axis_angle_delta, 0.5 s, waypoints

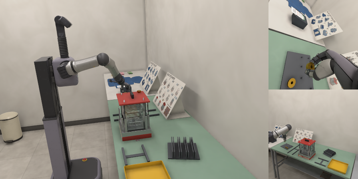R 504 78 908, 0 0 -100, 74 67 0, 20, tips 13 23 104, 17 55 105, 3 55 106, -11 49 102. Base. Camera 341 -1776 1503, 13 95 -29, 99 -15 -6

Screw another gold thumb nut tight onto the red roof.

position: -0.3 -4.2 3.4; rotation: 0.02 -0.01 1.00 10.9; gripper: 0.5; thumb: 0.2 2.6 -1.0; index: 0.0 -1.6 -0.6; middle: 0.1 -1.0 -0.4; ring: 0.0 0.0 0.0
base: 0.0 0.0 0.0
